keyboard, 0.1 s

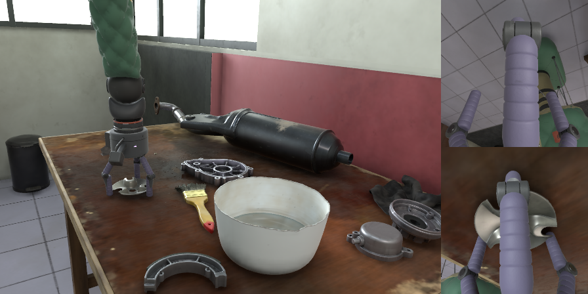R -195 354 754, 1 100 1, 87 -2 50, 91. L -735 285 699, 0 100 0, 85 0 53, 102. Camera 360, 1 31 95, 100 -4 0

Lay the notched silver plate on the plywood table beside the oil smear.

R> z11
